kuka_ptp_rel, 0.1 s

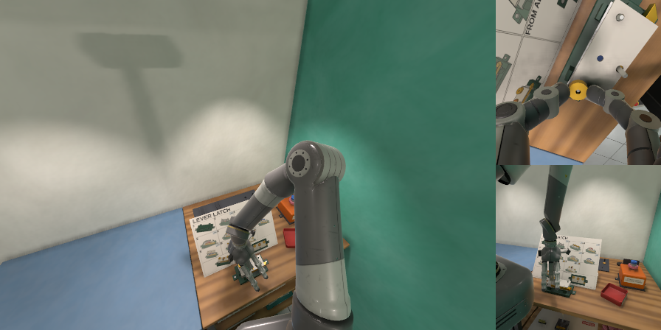R joints 17 37 38 134 -64 31 -160, 419 117 76, 0 0 -100, -77 -64 0, 19, tips 0 -23 175, 30 121 160, 0 20 177, -30 122 160. Torso joints 817. Base. Camera 28 143 906, 82 -13 -56, -15 -99 0

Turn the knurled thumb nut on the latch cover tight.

PTP_REL {A1 -0.66, A2 -0.23, A3 -0.73, A4 -0.09, A5 0.89, A6 -0.40, A7 3.95}
GRIP(3.4)
SET_index({index_x 0.0, index_y -1.9, index_z 1.9})
SET_ring({ring_x 0.0, ring_y -2.3, ring_z 1.8})
